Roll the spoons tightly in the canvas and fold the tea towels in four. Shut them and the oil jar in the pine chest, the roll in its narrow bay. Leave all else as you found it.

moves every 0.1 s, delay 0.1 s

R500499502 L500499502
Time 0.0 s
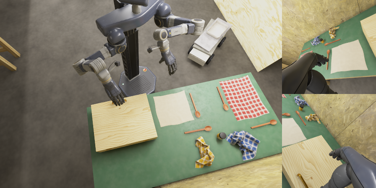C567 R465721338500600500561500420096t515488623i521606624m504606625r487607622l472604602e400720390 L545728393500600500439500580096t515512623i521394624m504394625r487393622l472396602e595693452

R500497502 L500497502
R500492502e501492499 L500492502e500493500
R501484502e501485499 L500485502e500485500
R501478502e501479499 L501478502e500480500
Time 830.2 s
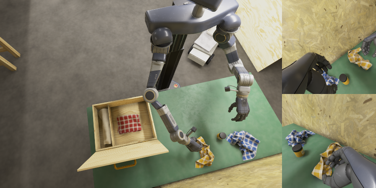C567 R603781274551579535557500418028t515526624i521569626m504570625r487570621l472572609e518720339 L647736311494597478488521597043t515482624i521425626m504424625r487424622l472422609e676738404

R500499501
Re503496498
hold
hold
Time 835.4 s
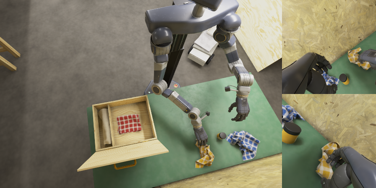C567 R613793280511596476540474412041t515519624i521575626m504575625r487576621l472578609e535748366 L647736311494597478488521597043t515482624i521425626m504424625r487424622l472422609e676738404

hold
R499499501
hold
hold
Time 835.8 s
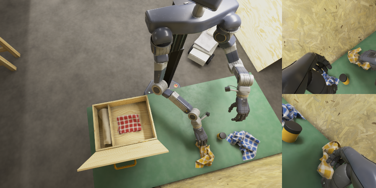C567 R613794280511597477541474412041t515519624i521575626m504575625r487576621l472578609e535748365 L647736311494597478488521597043t515482624i521425626m504424625r487424622l472422609e676738404

hold
hold
R499499500
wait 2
R499501501502500501500t500501500i500498500m500499500r500499500l500499500
R500503501505500503500t500504500i500497500r500494500l500494500
R501503500506499504500t500502500m500497500r500497500l500497500
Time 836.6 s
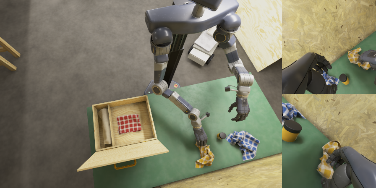C567 R612794280510597479541476412040t515519624i521575626m504575625r487575621l472577609e535748365 L647736311494597478488521597043t515482624i521425626m504424625r487424622l472422609e676738404

R501503500506500503500t500505500i500497500r500495500l500494500
R500502501505500502500t500502500i500496500m500497500r500498500l500498500
R499501502504500502500t500503500m500499500r500496500l500495500
R499499501503500501500t501509498i500494498m500497499r500496500l500496500
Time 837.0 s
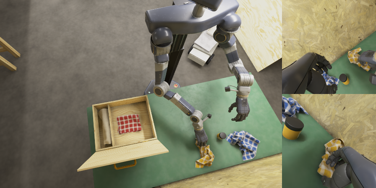C567 R613796280505599488542487410032t515523624i521570626m504572625r487569621l472571609e538744360 L647736311494597478488521597043t515482624i521425626m504424625r487424622l472422609e676738404

R500499500503500501500t500503500i500497500m500495500r500498500l500498500
Ri500498500m500499500r500497500l500497500
Rt500507499i500495500m500498500r500497500
Rt501517495i500490497m501496498r500496500l500496500
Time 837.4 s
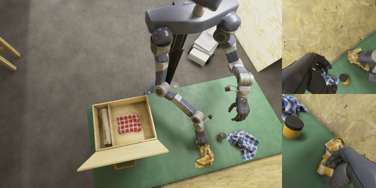C567 R613796280504599490542489410024t515528624i521566625m504569625r487565621l472567609e538743359 L647736311494597478488521597043t515482624i521425626m504424625r487424622l472422609e676738404

Rt502519494i499489497m501494498
Rt501514496i499492498m500494499r500497500l500497500
Rt501507498l500497500
Rt501507498i500493498m500497500r500497500l500497500
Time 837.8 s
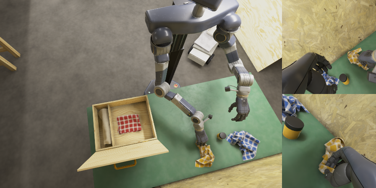C567 R613796280504599490542489410004t516542620i520559624m504563624r487562621l472564609e538743359 L647736311494597478488521597043t515482624i521425626m504424625r487424622l472422609e676738404

Rt501508498i500492498m500497500r500497500l500497500
Rt501509497i500492498m500497499r500497500l500497500
Ri500491498m500497500r500497500
Rt501510496i500490497m500496499r500497500l500497500
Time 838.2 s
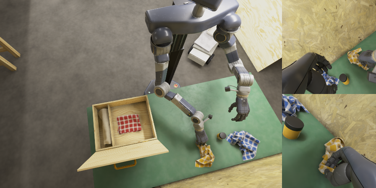C567 R613796280504599490542489410002t516542621i521559625m504561624r487558621l472560609e538743359 L647736311494597478488521597043t515482624i521425626m504424625r487424622l472422609e676738404

hold
Ri499490497r500498500l500498500
Rt501511496m500497499
Rt501512496i499489497l500499500
Rm500497499r500499500
Rt502513495i500488496m500496499r500498500l500499500
Rt502514495l500498500
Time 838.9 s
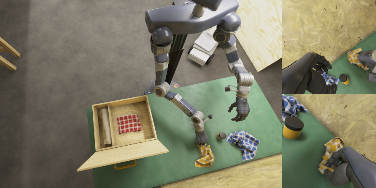C567 R613795280504599490542489410001t516541622i521558625m504558624r487555621l472557609e538743359 L647736311494597478488521597043t515482624i521425626m504424625r487424622l472422609e676738404

hold
Rt501514494m500496499r500499500
Rt501514494i499487496l500499500
R498495502r500499500
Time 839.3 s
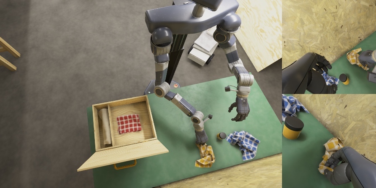C567 R613795280504599490542489410001t516542622i522558625m504557624r487553622l472555609e538743359 L647736311494597478488521597043t515482624i521425626m504424625r487424622l472422609e676738404

R497490504t501515494m501496499l500499500
R497483505499501499500i498487495m501495499r500499500l500499500
R497476506499502499500t501516494r500499500l500499500
R496473507499502499500l500499500e494500499
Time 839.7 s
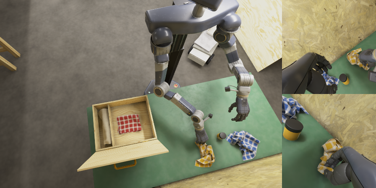C567 R612792281505599490542488410001t516541623i522557626m504557625r487552621l472554609e537744360 L647736311494597478488521597043t515482624i521425626m504424625r487424622l472422609e676738404

R496474507499502500500i499486495m500495498r500499500l500499500
R496479506499501500500t502517493r500499500l500499500
R497484504
R498490503r500499500l500499500
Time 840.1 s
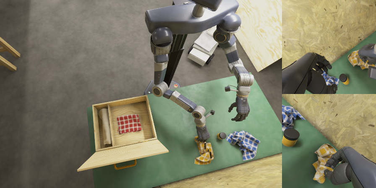C567 R611780284505599488539487409000t515541623i520557626m504556625r487551622l472553609e535745361 L647736311494597478488521597043t515482624i521425626m504424625r487424622l472422609e676738404

R499495502500501500500
R500499501
hold
hold
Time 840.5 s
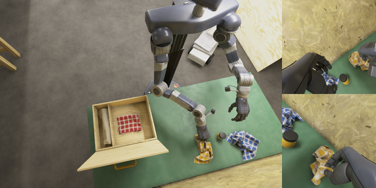C567 R611779284505599488538487409000t515541623i520557626m504556625r487550622l472552609e535745361 L647736311494597478488521597043t515482624i521425626m504424625r487424622l472422609e676738404

hold
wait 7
R498492502 L500500503500500503500
R497484504499500499500 L500500506500500506500
R496475506499501499500 L500501510500500509500
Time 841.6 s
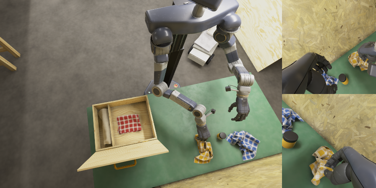C567 R610776285506599487538486409000t515541623i520557626m504556625r487550622l472552609e534745361 L647736312490597478487520597043t515482624i521425626m504424625r487424622l472422609e675739405

R496469509499502500500 L499501512501500511500
R495466509499502500500 L500502513501500513500
R495466508499502500500 L500502513501501513500
R495466508499502500500 L500503513501501513500
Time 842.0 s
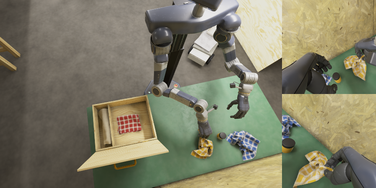C567 R609764287506599486536485408000t515541623i520557626m504556625r487550622l472552609e534745360 L647737316474594479484517597043t515482624i521425626m504424625r487424622l472422609e673742410

R495466509 L500503512501500513500
R495467509499501500500e500492490 L499503512501500513500
R495467509499502499500 L499502512501500513500
R494467510499502499500 L498503512501500512500
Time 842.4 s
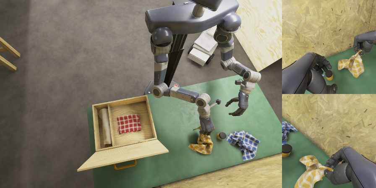C567 R607747291506598484533483407000t515541623i520557626m504556625r487550622l472552609e535742356 L646738322454587481481512598043t515482624i521425626m504424625r487424622l472422609e668748417

R494467511499501499500 L497503511500500511500
R494467511498501499500 L496503510500500510500
R494468512498501498500 L496503510500500510500
R493468513498501498500 L496504510500499510500
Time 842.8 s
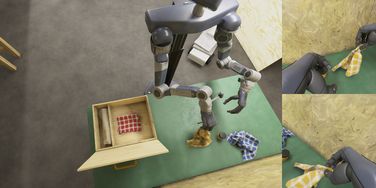C567 R604733296508598481531479407000t515541623i520557626m504556625r487550622l472552609e536739353 L644740326440578481479509597043t515482624i521425626m504424625r487424622l472422609e662751422

R493468513498501498500 L495504510500499509500
R493468513498501498500 L494503510500499509500
R493468513498501498500e503487487 L495503509499500510500
R493468513498501498500 L495504509499500510500
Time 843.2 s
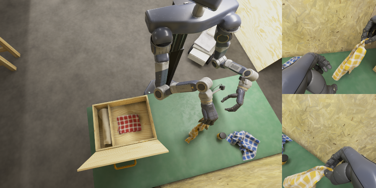C567 R602719301511597478529475407000t515541623i520557626m504556625r487550622l472552609e538734349 L642741330430568479477506597043t515482624i521425626m504424625r487424622l472422609e655754426

R493468512498501498500 L495504509500499509500
R494468513498501498500 L494504510500499509500
R494468513498501499500 L495504510500499510500
R493468513498501499500 L495504509500500510500
